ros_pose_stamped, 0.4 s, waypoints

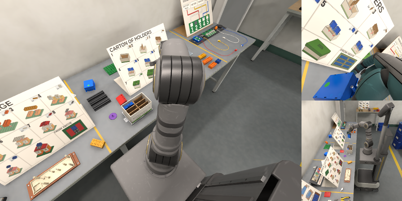R 377 -321 976, -12 -17 -98, 81 -59 0, 37, tips 12 5 104, 12 73 105, 5 37 60. Base. Head -40 55. Camera -5 112 1466, 44 -37 -82, -64 -77 0
pose: {position: {x: 0.3768, y: -0.3213, z: 0.9755}, orientation: {x: 0.886, y: 0.453, z: -0.092, w: 0.048}}
gripper: {position: 0.0374}
thumb: {thumb_x: 0.0123, thumb_y: 0.0048, thumb_z: 0.1040}
index: {index_x: 0.0122, index_y: 0.0728, index_z: 0.1050}
middle: {middle_x: 0.0053, middle_y: 0.0366, middle_z: 0.0596}
base: {forward: 0.0000, left: 0.0000, turn_left: 0.000}
head: {pan: -0.698, tilt: 0.958}

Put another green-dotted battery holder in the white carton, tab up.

pose: {position: {x: 0.3739, y: -0.2027, z: 1.0142}, orientation: {x: 0.973, y: 0.204, z: -0.108, w: 0.024}}
gripper: {position: 0.0223}
thumb: {thumb_x: 0.0124, thumb_y: 0.0081, thumb_z: 0.1041}
index: {index_x: 0.0124, index_y: 0.0707, index_z: 0.1051}
middle: {middle_x: 0.0052, middle_y: 0.0366, middle_z: 0.0603}
base: {forward: 0.0000, left: -0.0001, turn_left: 0.000}
